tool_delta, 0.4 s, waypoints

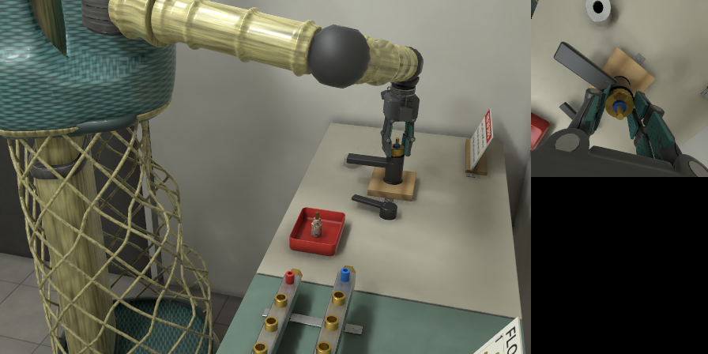R 353 719 1524, 0 100 0, 100 0 9, 40. Base. Camera 842, 0 47 88, 100 0 0

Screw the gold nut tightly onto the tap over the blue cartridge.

R501500499499500594490 B500500500
